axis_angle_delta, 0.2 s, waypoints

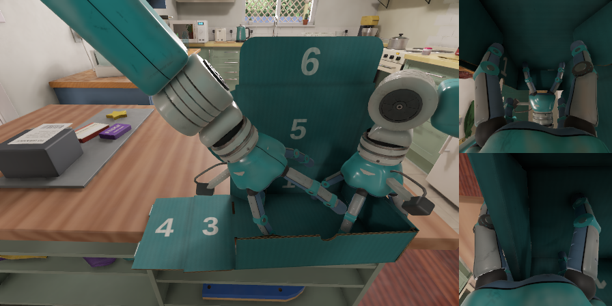R 439 -231 853, -1 -2 -100, 68 74 -2, 126, tips 0 -73 124, 73 0 123, 0 74 122, -73 0 123. L 410 -97 917, 3 -65 -76, 67 58 -46, 126, tips 0 72 124, 68 0 125, 0 -73 123, -73 0 123. Base. Head 0 31. Camera 165 0 1151, 85 0 -52, 0 -100 0

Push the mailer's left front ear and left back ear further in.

right position: -0.3 -0.1 -0.7; rotation: -0.86 0.52 -0.01 1.6; gripper: 11.8; thumb: 0.0 0.0 0.0; index: -0.4 0.0 0.2; middle: 0.0 -1.3 0.4; ring: 0.0 0.0 0.0
left position: -0.3 5.3 0.4; rotation: -0.99 0.04 0.13 2.6; thumb: 0.0 0.0 0.0; index: 0.6 0.0 -0.2; middle: 0.0 0.0 0.0; ring: 0.0 0.0 0.0
base: 0.0 0.0 0.0
